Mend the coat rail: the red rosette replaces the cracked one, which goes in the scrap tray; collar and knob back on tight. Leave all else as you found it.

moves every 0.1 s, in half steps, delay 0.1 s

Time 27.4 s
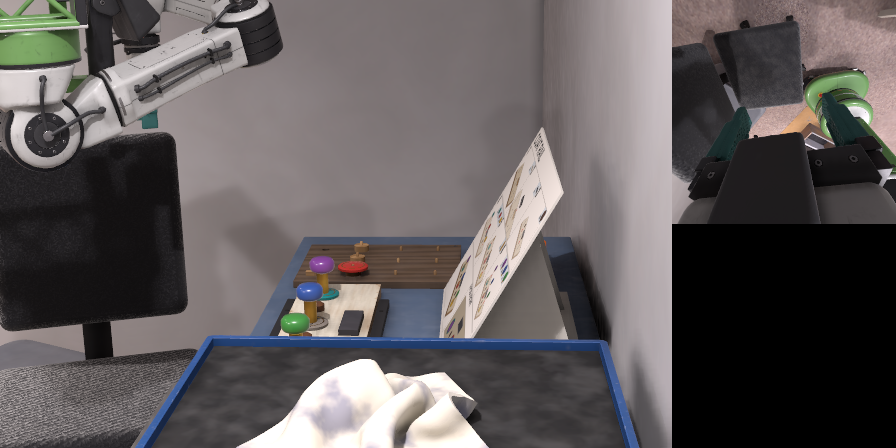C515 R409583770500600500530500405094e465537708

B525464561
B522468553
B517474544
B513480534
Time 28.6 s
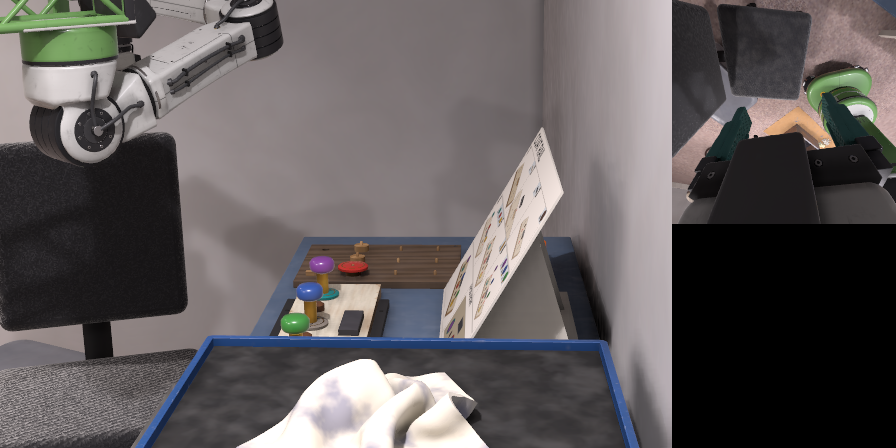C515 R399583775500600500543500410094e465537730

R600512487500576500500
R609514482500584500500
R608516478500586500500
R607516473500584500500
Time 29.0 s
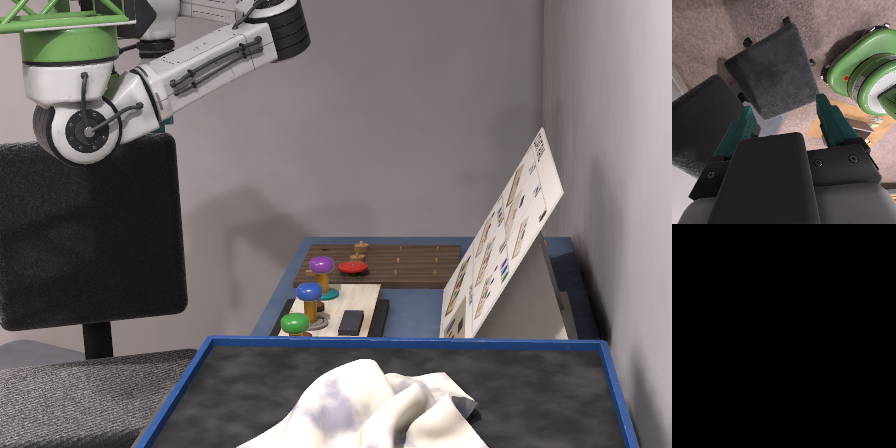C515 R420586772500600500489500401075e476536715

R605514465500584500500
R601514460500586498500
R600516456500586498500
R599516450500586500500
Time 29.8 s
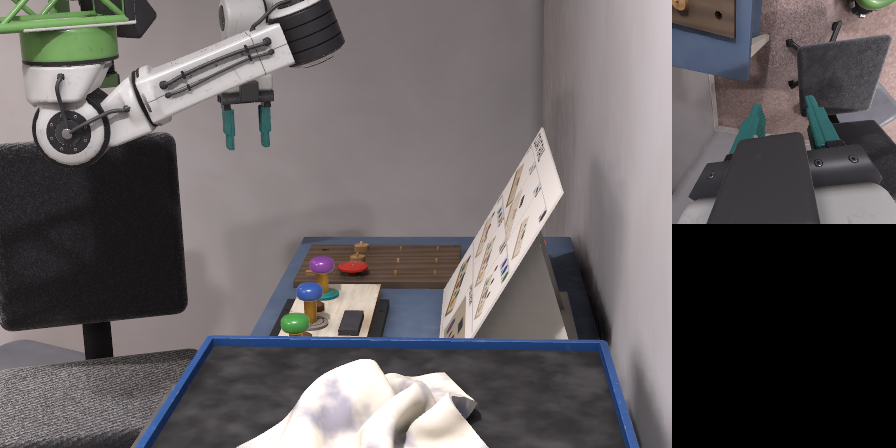C515 R461593752500600500402500479054e490534677

R580516426500586500500e507518405
R575516421500588500500e503526406
R571516416500588500500e492514405
R566516411498588500500
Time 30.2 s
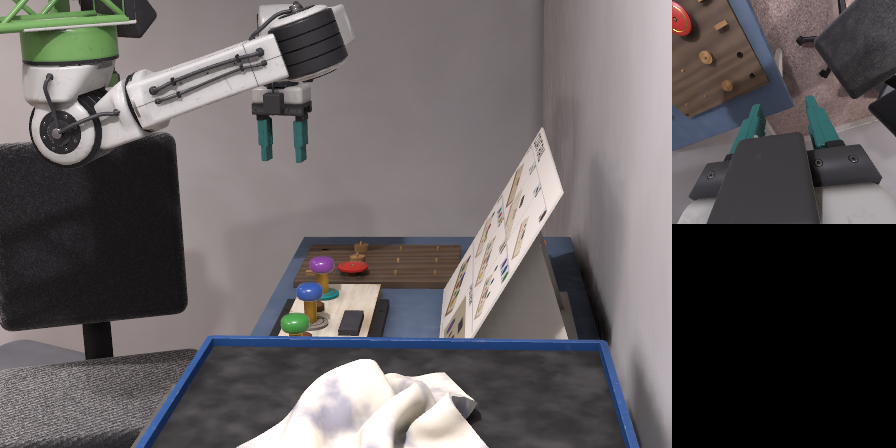C515 R477597736500600501409499541054e490537656

R561516408498588500500
R554516406500588500500
R549516403500590498500
R544516400498590499500
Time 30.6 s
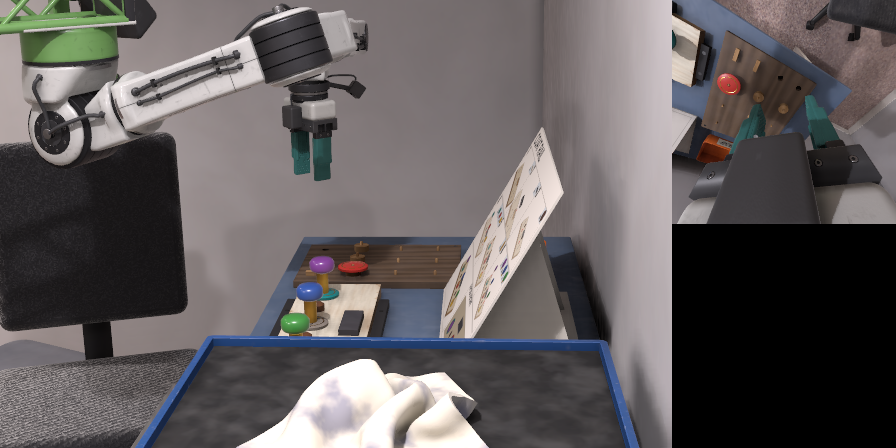C515 R490600716500600501452499588054e485536636

R540516397500590500500
R533516395500590500500e454516411
R526516392500590500500e453528413
R520518394500590500500e447518421
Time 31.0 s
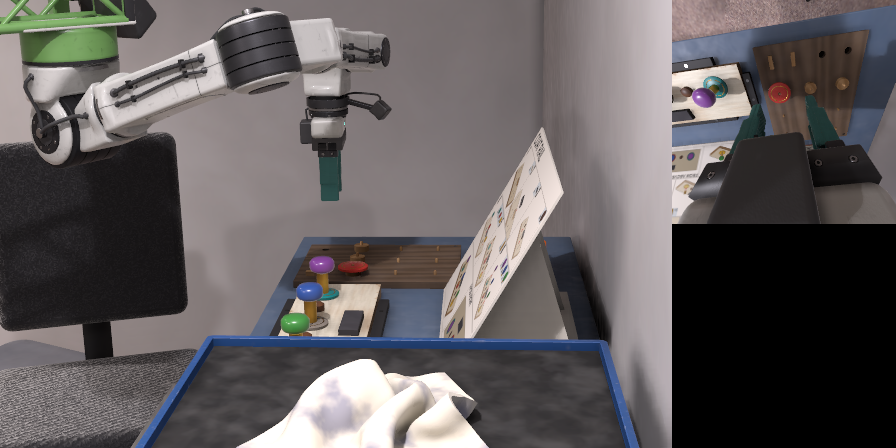C515 R497604695500600500515500599054e476535618

R515516391500590500500
R507516391500592500500
R501516390498592500500
R494518390498592500500
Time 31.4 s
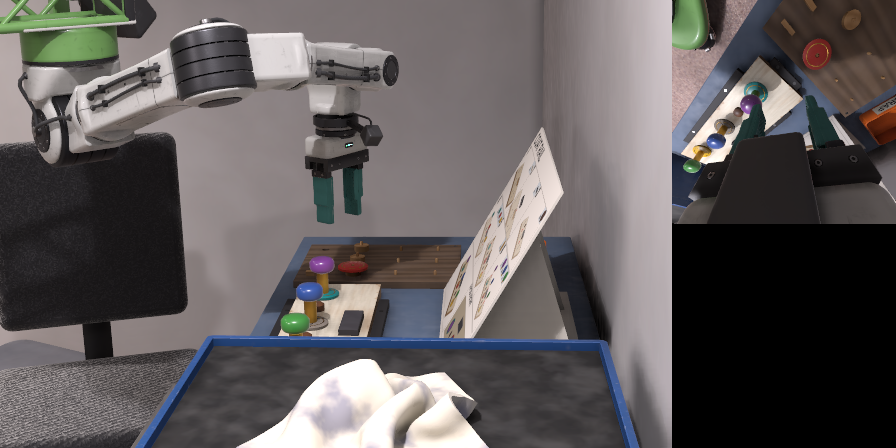C515 R500607672500600501573499568054e462537601

R488516389500592500500
R482516391500592500500e415504443
R477516392500592502500e415524443
R469518394500594502500e411520451
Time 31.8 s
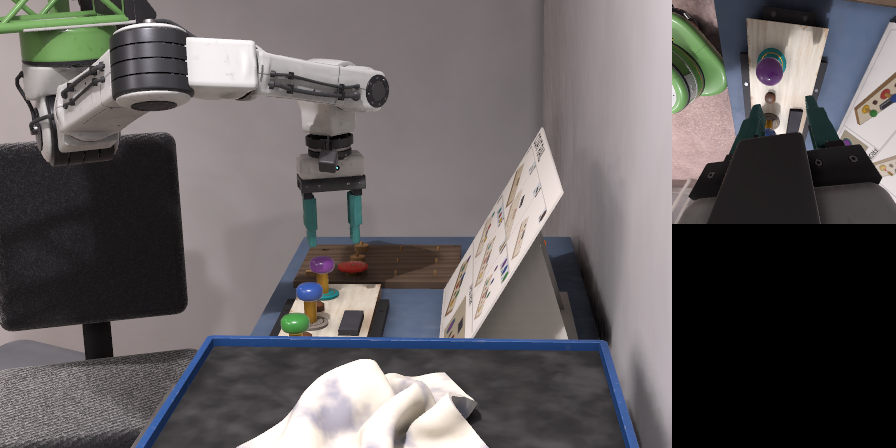C515 R497611649500600500600500508054e445536590

R464518400500592500500e410504463
R468514417498576500500e423494474
R475510436498556500500
R487506464500532500500
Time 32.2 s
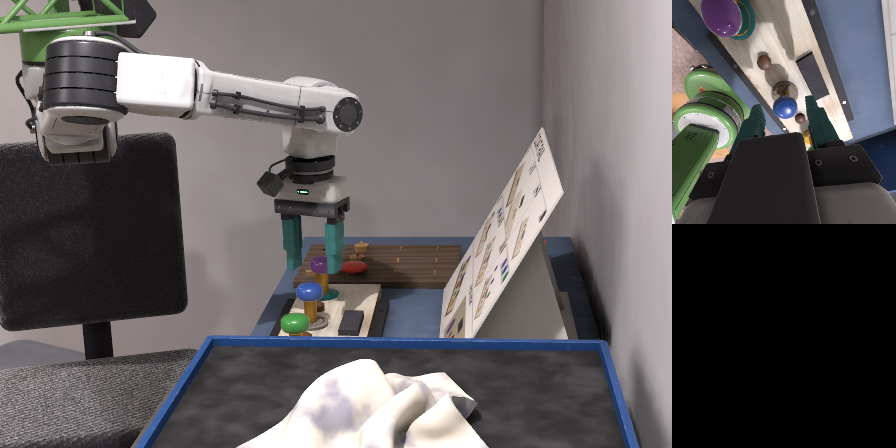C515 R490614630500600500587500451054e427538581

hold
hold
hold
hold
hold
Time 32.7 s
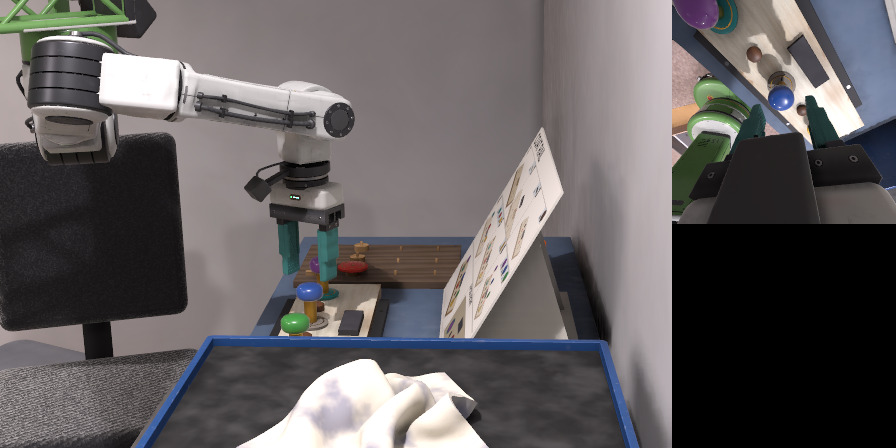C515 R489615627500600501582500443054e423538580

R500498502
hold
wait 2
R500512502500502500500
R499526504500506500500
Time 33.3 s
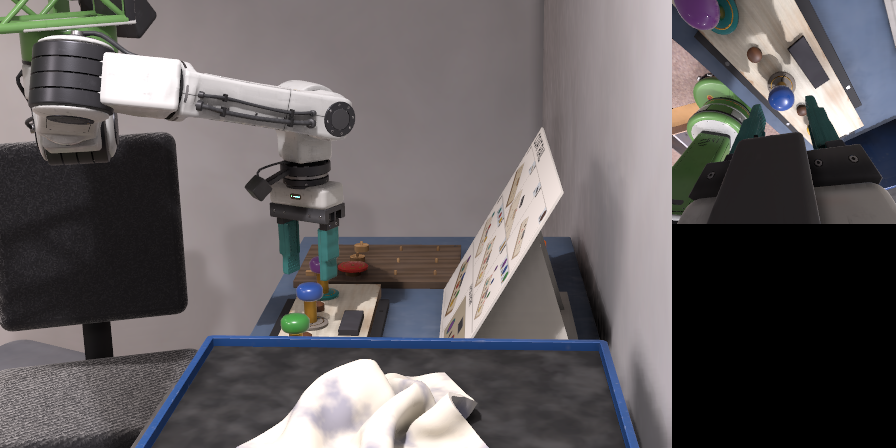C515 R489615627500600500582500443054e423537580

R497534505500508500500
R497534505500506500500
R499530502
R500522502
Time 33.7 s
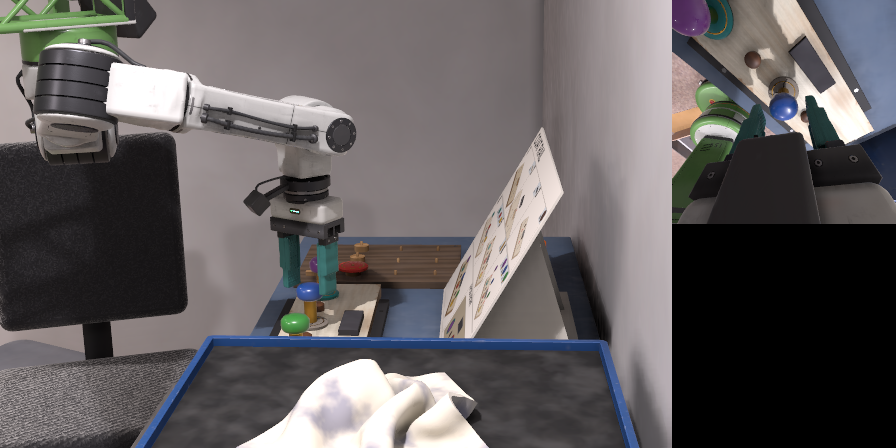C515 R489621628500600500580500439054e425540580

R500512500
R500504500
hold
R500500500500502500460
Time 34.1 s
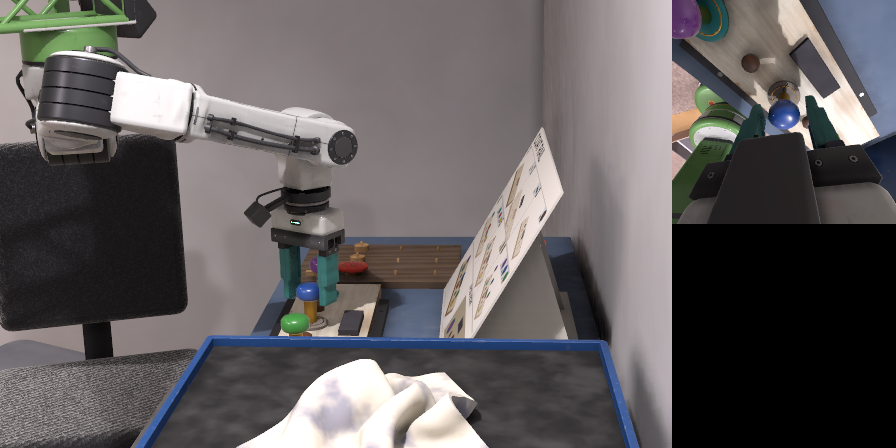C515 R489624628500600500579500439054e426542580

R500500500500500500460
R500500500500500500460
hold
hold
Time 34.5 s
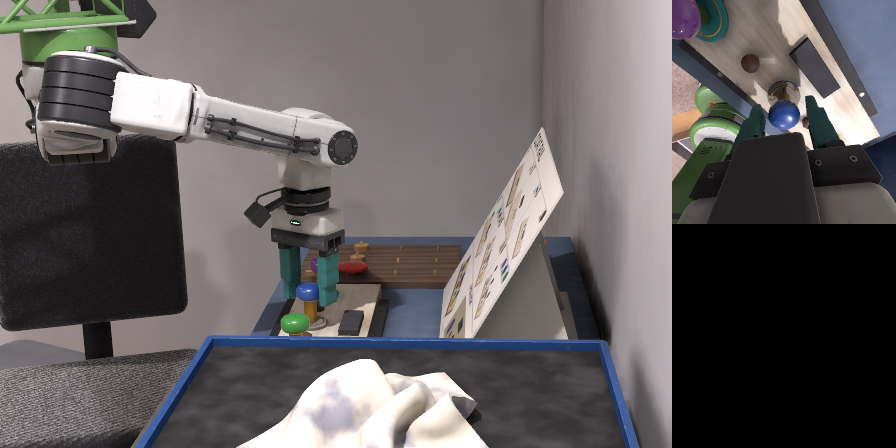C515 R489624628500600500579500439051e426542580

R500498500500500500460
R500498500500500500463
hold
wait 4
R500498500500456500500
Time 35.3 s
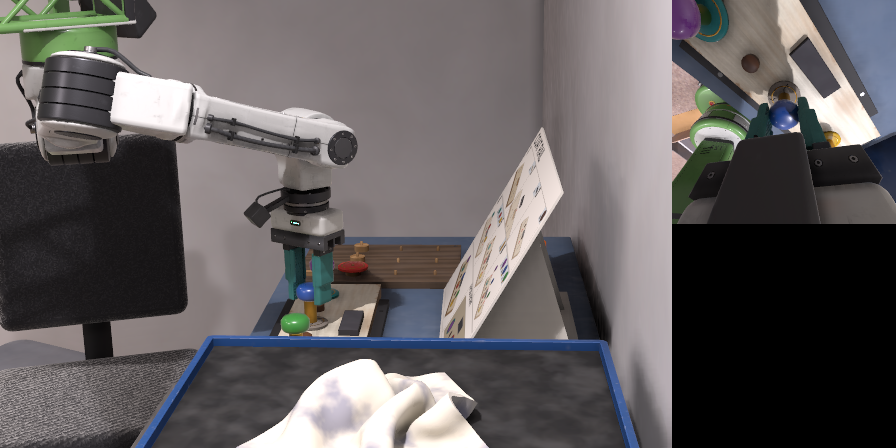C515 R489624628500600500579500439036e426542580

R500498500500410500500
R500498500500388500500
R500498500500388500500
R500498500500388500500
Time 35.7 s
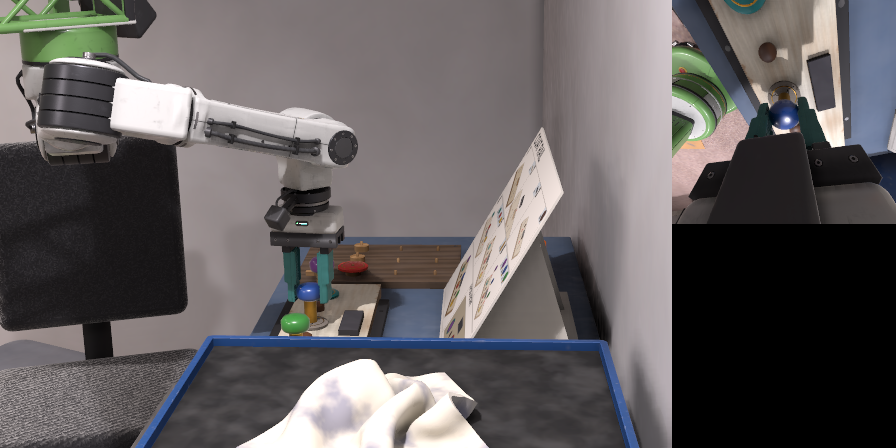C515 R489624628500600500599500485036e426544579

R500498500500388500500
R502498500500388500500
R502498500500388500500
R500500500500388500500
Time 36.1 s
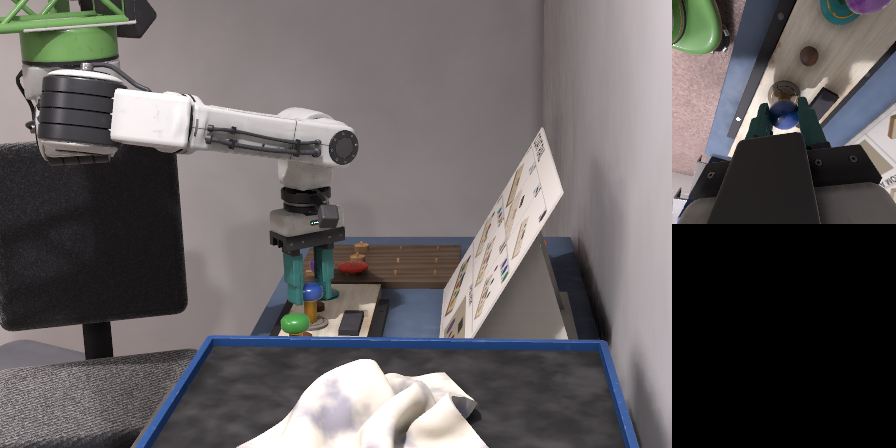C515 R488624628500600500579500561036e426547578

R500500500500388500500e497520495
R500500502500388500500
R500500502500388500500
R500500502500388500500
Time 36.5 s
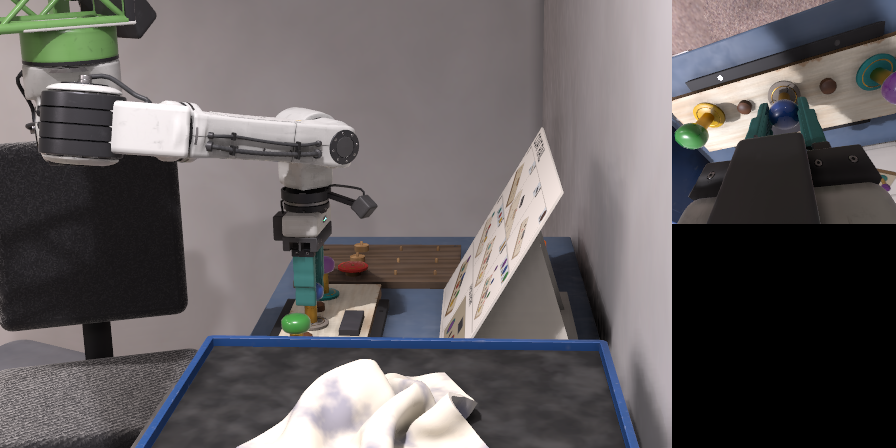C515 R489624628500600500511500599036e425551578

R500500502502388500500
R500500502502388500500
R500500502502388500500
R500500502502388500500
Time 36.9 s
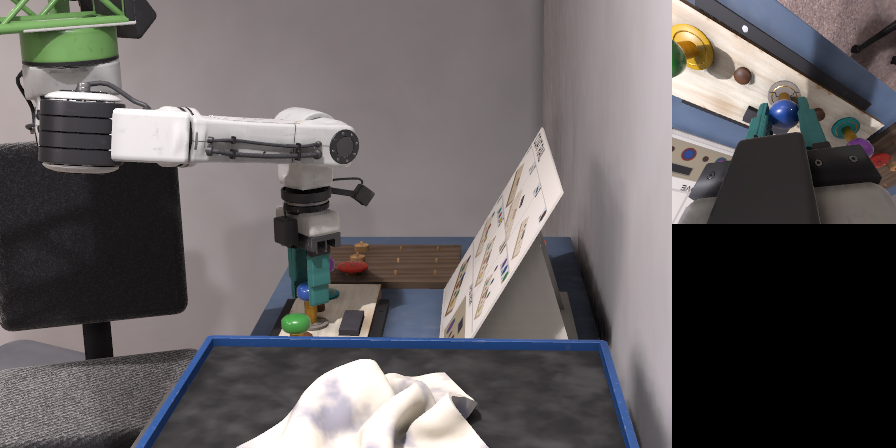C515 R489624628500600500436500577036e425553577

R500500502500388500500
R500500502500388500500
R500500502500388500500
R500500502500388500500
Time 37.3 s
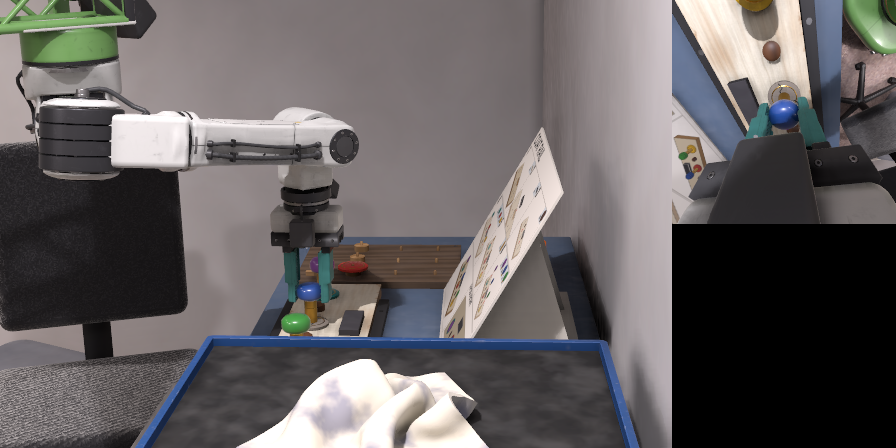C515 R489624628500600500400500507036e425555577

R500500502500388500500
R499500502500388500500
R499500502500388500500
R499500502500388500500
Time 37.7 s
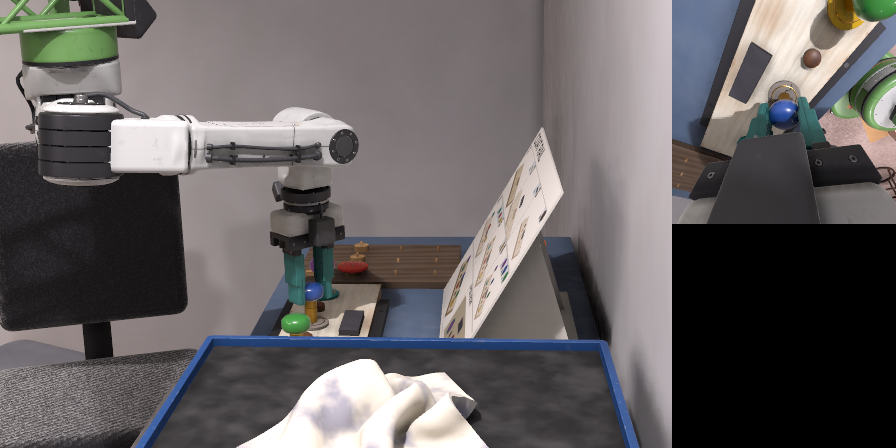C515 R489624628500600500426500433036e425556577

R499500502500394500500e500514498
R499500502500432500500
R499500502500474500500
hold
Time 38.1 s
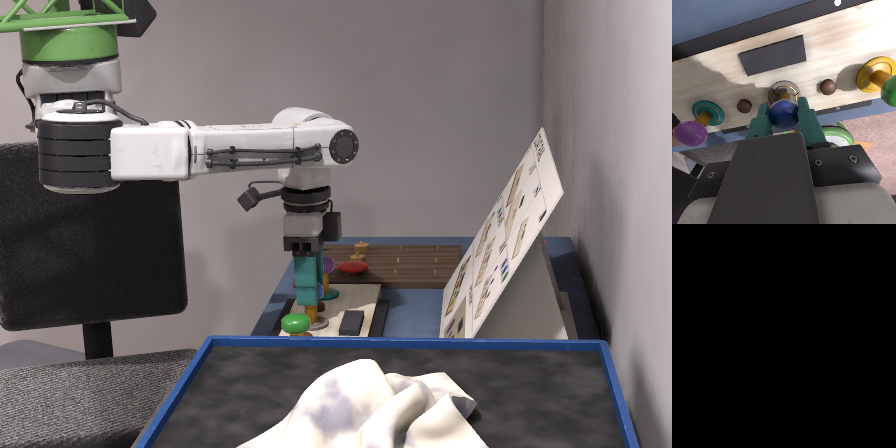C515 R489624628500600500485500401036e425558576

hold
R499500502500500500511
hold
hold
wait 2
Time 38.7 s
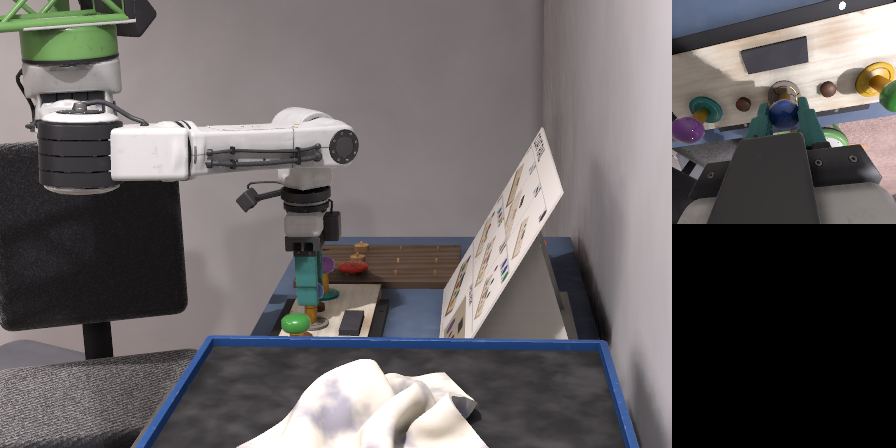C515 R489624628500600500487500401036e424558576

hold
R500500498500508500500
R500500498500544500500
R500500500500586502500
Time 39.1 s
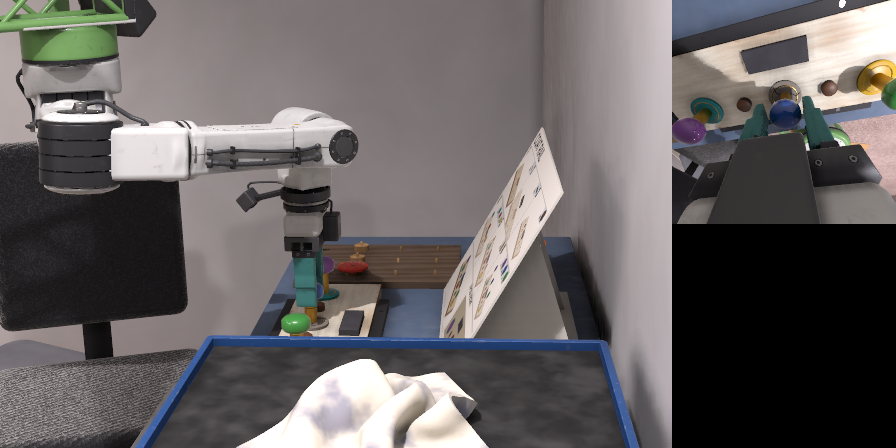C515 R489624628501600500482500402047e425558577

R500500500500608502500
R500500500500610500500
R500498500500610500500
R500498500500612500500
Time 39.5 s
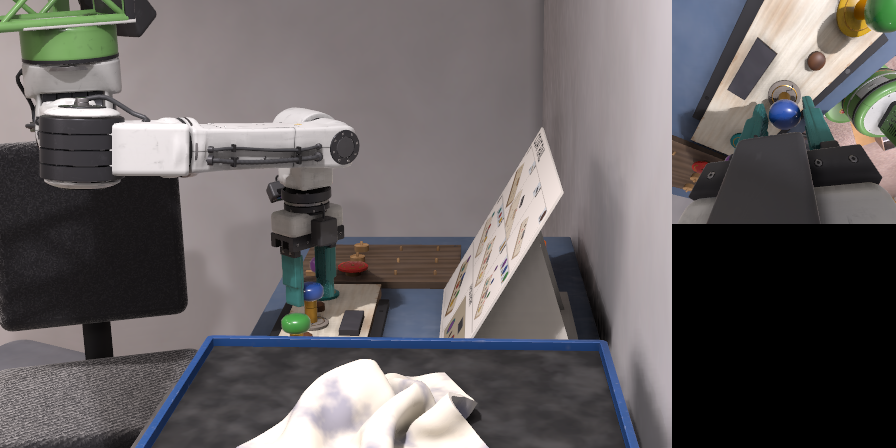C515 R489624628500600500420500440047e425557577

R500500500500612500500
R498500500500610500500
R498500500500610500500
R500500500500612500500
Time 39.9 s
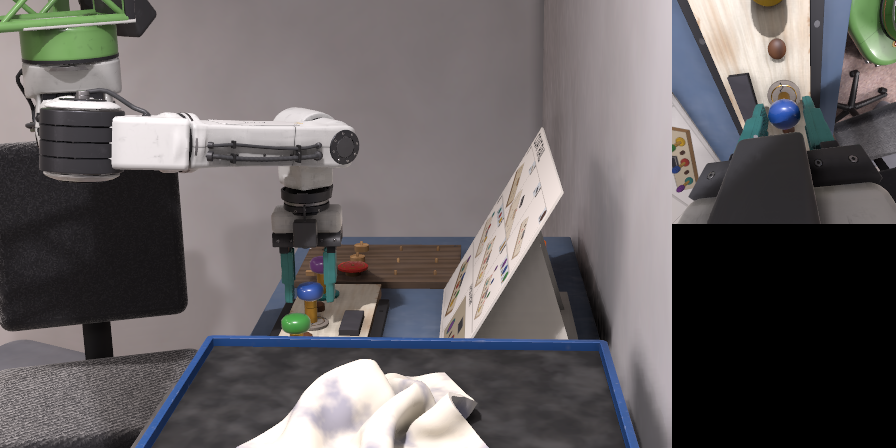C515 R489624628500600500401500516047e425555577

R500500500500612500500
R500498500500612500500
R500498500500610500500
R500498500500610500500e500496502
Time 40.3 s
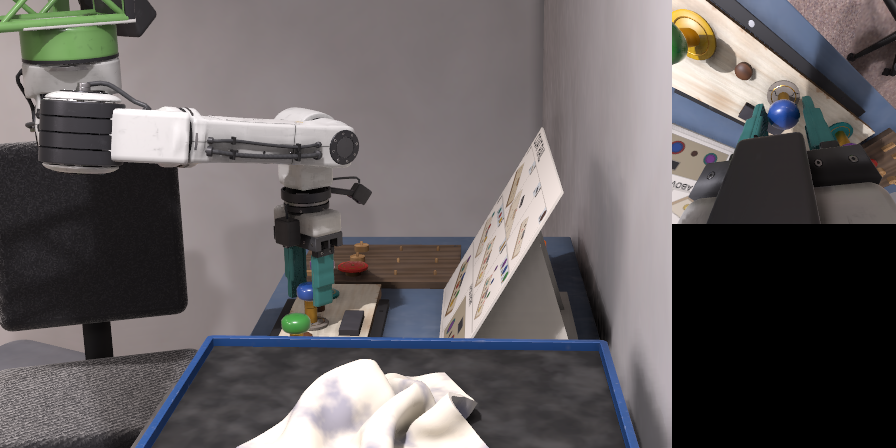C515 R489624628500600500443500582047e425552577

R500500500500612500500
R500500500500612500500
R500498500500610500500
R500500500500610500500
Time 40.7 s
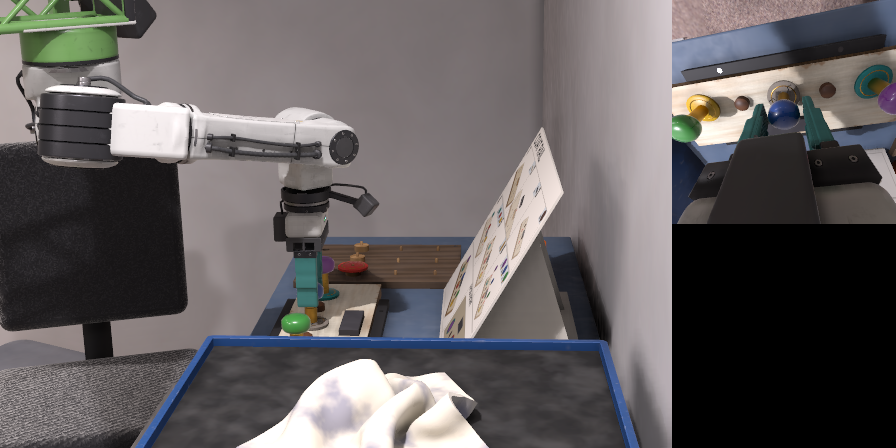C515 R489624628500600500520500598047e425551578

R500500500500612500500
R500500500500612500500
R500498500500610500500
R500500500500610500500
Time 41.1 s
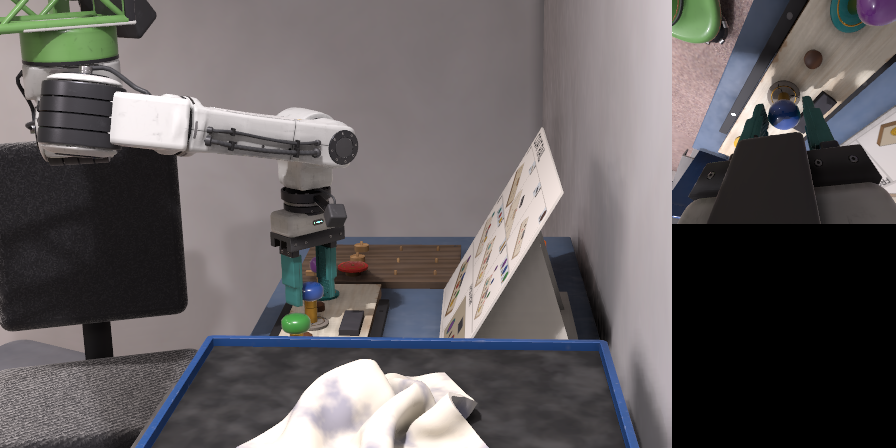C515 R489624628500600500584500554047e425548578

R498500500500612500500e503490503
R498500500500612500500
R500498500500610500500
R500498500500604500500
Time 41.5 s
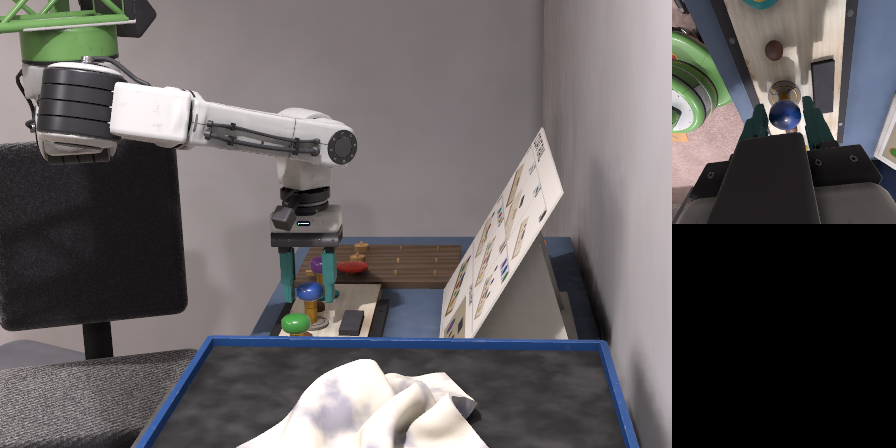C515 R488624628500600500597500477047e426545579

R500500500500568500500
hold
hold
R500498500500500500460
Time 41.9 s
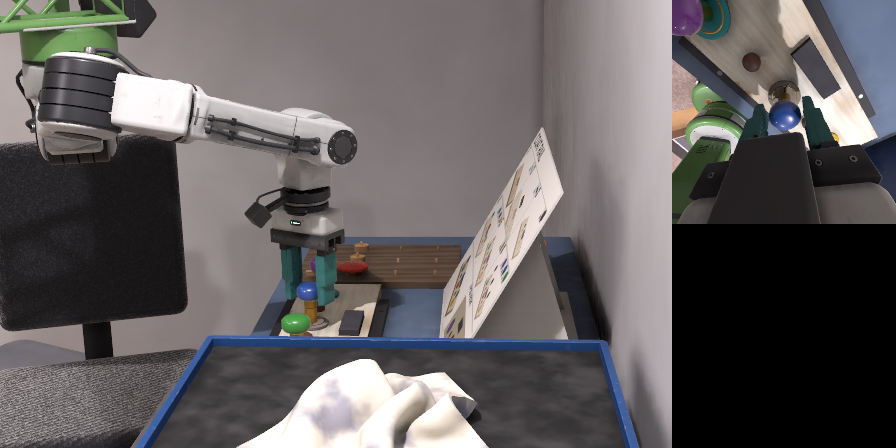C515 R489624628500600500581500441047e426542580

R500498500500500500460
R500498500500500500460
R500500500
hold
R500500500500500500460
hold
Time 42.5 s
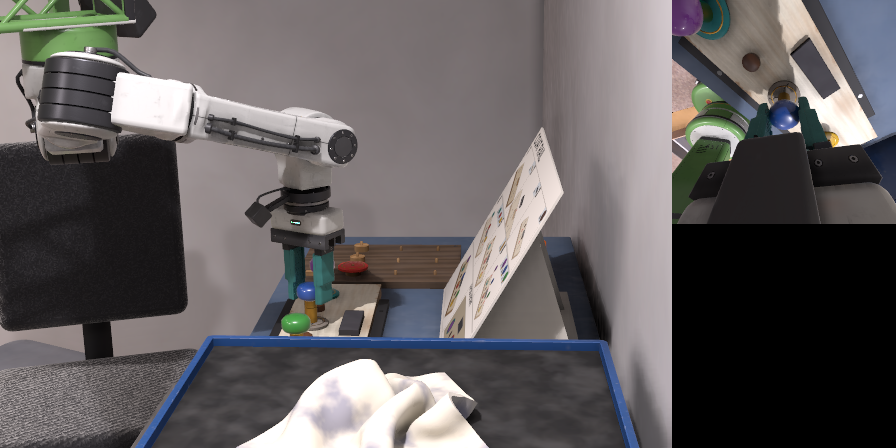C515 R489624628500600500581500441036e426542580

hold
R500500500500492502500
R500500500500454502500
R500500500500414500500
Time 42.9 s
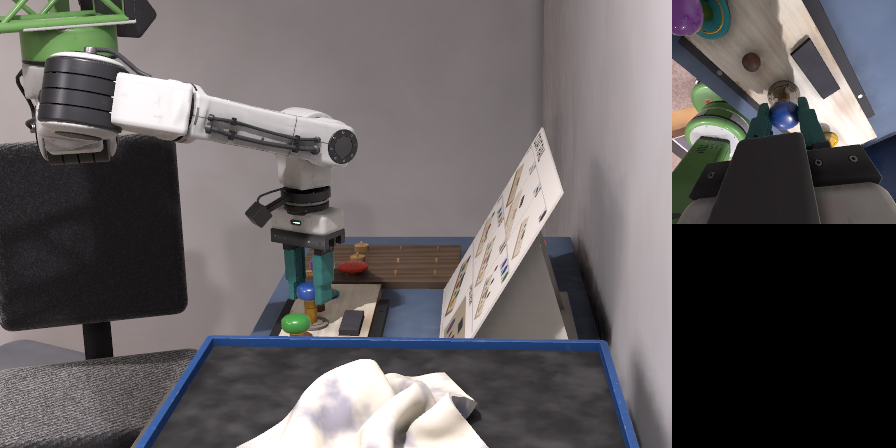C515 R489624628500600500582500443036e426542580

R500500500500394500500
R500500500500388500500
R500500500500388500500e499522496
R500500500500388500500
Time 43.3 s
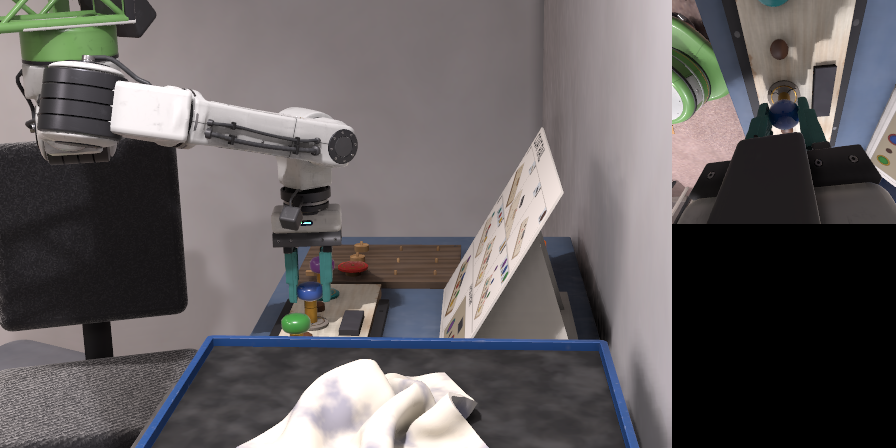C515 R489624628500600500600500508036e426545579

R500500500500388500500
R500500500500388500500
R500500500500388500500
R500500500500388500500
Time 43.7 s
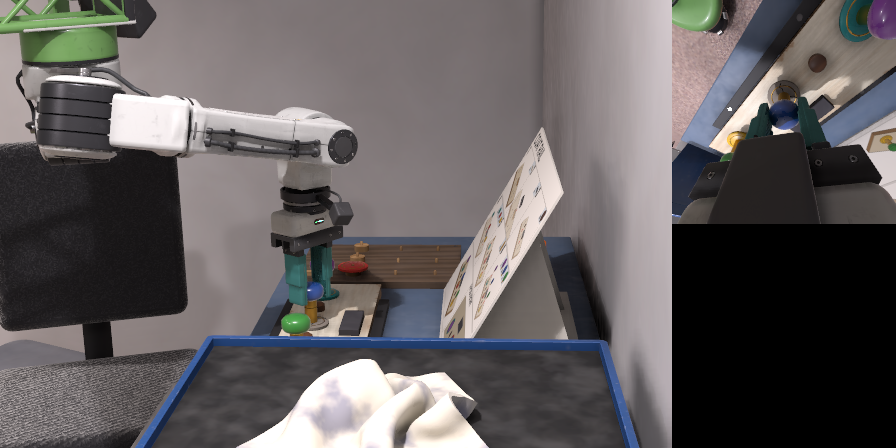C515 R489624628500600500563500578036e425549578

R500500500500388500500
R500500502500388500500
R500500502500388500500
R500500502500388500500
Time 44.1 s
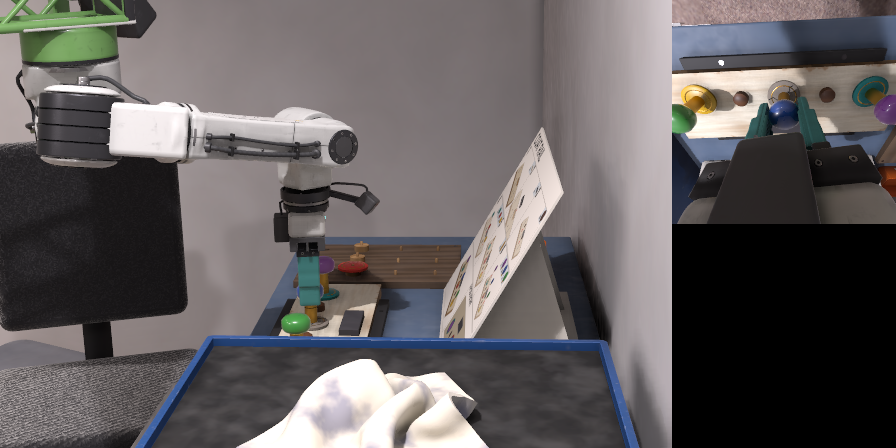C515 R489624628500600500488500599036e425551577

R500500502500388500500
R500500502500388500500
R500500502500388500500e501518498
R500500502500388498500
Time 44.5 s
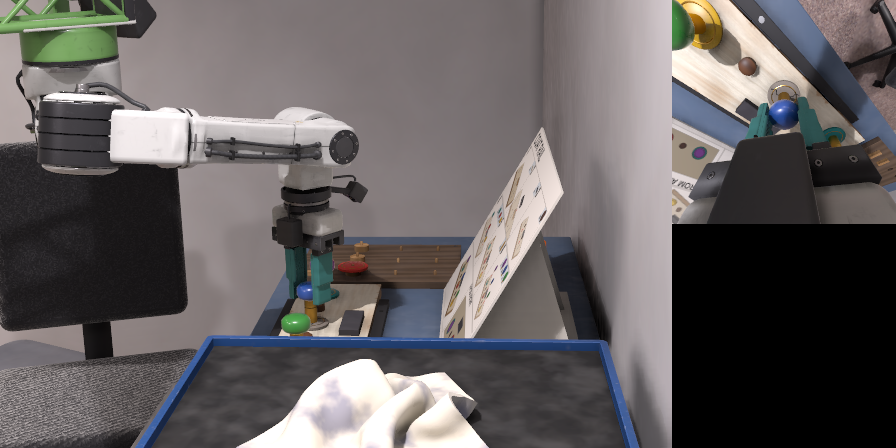C515 R489624628500600501420500560036e425553577

R500500502500388498500
R500500502500388498500
R500500502500388498500
R500500502500388498500
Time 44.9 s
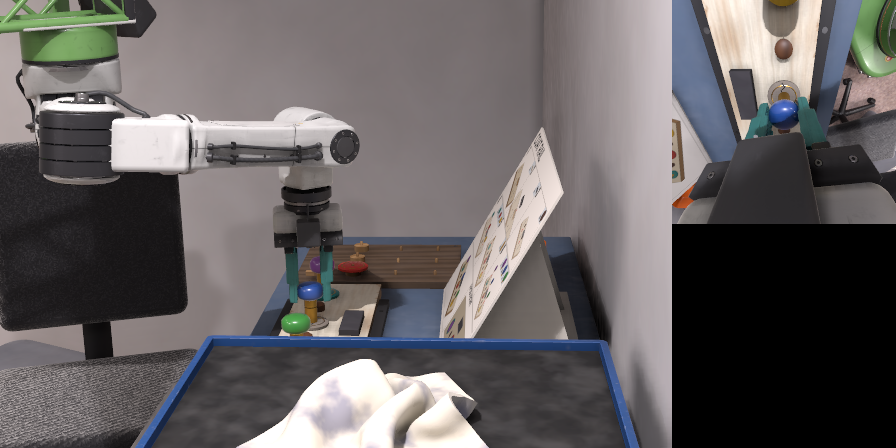C515 R489624628500600500400500494036e425556577

R500500502500388498500
R500500502500388500500
R500502502502386500500
R499502502502394500500
